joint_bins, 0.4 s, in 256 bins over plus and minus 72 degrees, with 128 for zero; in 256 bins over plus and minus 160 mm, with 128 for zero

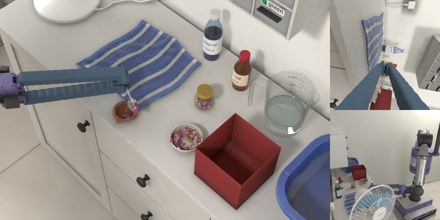R joints -48 81 78 -93 82 67, 872 335 68, 81 -58 -12, 11 -5 99, 0. Torso joints 237. Camera 293 -381 1191, 42 40 -81, 68 -74 -1

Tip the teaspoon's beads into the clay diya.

125 123 127 136 118 127 0 128
